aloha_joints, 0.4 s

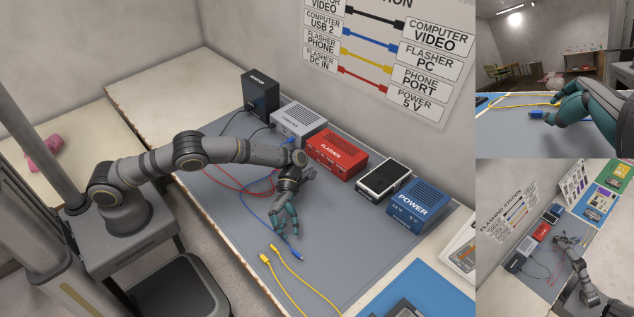R joints 35 63 16 61 110 -107 15, 388 -375 42, -22 -81 -54, -97 16 16, 11, tips 13 22 104, 13 55 104, 5 36 61. Torso joints 491. Base. Camera 73 -718 796, 35 62 -70, 81 -57 -11
[0.613, 1.095, 0.287, 1.065, 1.913, -1.868, 0.264, 0.13, 0.013, 0.022, 0.104, 0.013, 0.055, 0.104, 0.005, 0.036, 0.061, 0.491, 0.000, 0.000, 0.000]

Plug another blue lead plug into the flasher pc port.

[0.671, 1.109, 0.261, 1.122, 1.859, -1.743, 0.271, 0.06, 0.014, 0.028, 0.103, 0.014, 0.050, 0.104, 0.005, 0.037, 0.061, 0.491, 0.000, 0.000, 0.000]
